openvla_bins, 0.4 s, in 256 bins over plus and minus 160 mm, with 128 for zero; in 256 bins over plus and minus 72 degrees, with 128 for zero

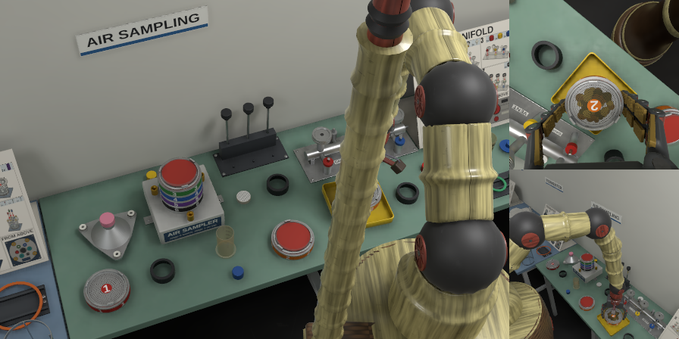R 270 61 1794, -1 62 79, -51 67 -53, 106. Base. Camera 1500, 1 -62 -78

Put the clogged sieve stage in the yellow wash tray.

127 137 139 128 128 128 186 128 128 128
